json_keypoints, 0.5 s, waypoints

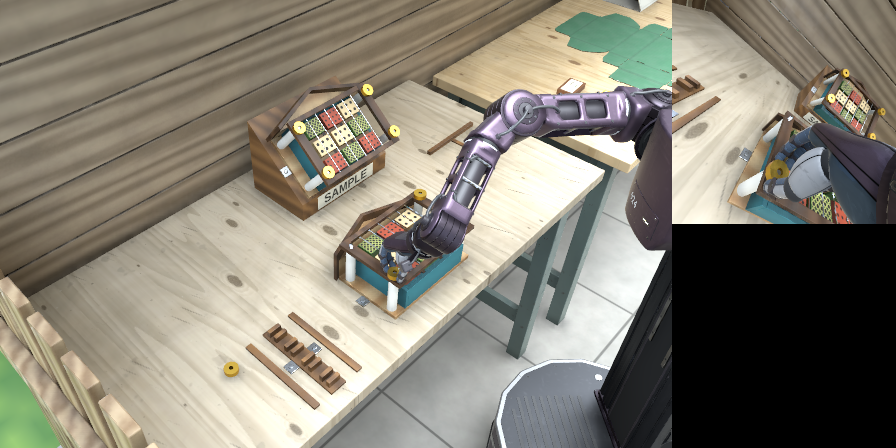R 584 24 121, 0 0 -100, 58 -81 0, 22, tips 16 23 106, 20 58 106, 3 57 105, -8 34 56, -18 33 50. Base. Camera 718 924 1076, -1 -74 -67, -100 2 0
{"arm": {"points": [583.9, 24.3, 241.3, 571.5, 41.1, 121.2, 596.1, 6.8, 121.3], "thumb": [15.7, 22.5, 106.1], "index": [19.6, 57.7, 105.5], "middle": [3.3, 56.9, 104.9], "ring": [-8.0, 33.9, 55.6], "little": [-18.1, 32.7, 50.4]}, "base": [0.0, 0.0, 0.000]}

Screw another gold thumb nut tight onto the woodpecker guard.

{"arm": {"points": [584.1, 24.4, 242.9, 564.5, 50.1, 122.8, 603.3, -2.7, 123.0], "thumb": [13.6, 11.1, 104.1], "index": [19.6, 66.9, 104.5], "middle": [4.3, 66.2, 104.9], "ring": [-8.1, 33.8, 55.0], "little": [-17.4, 32.6, 49.7]}, "base": [0.1, -0.1, 0.000]}
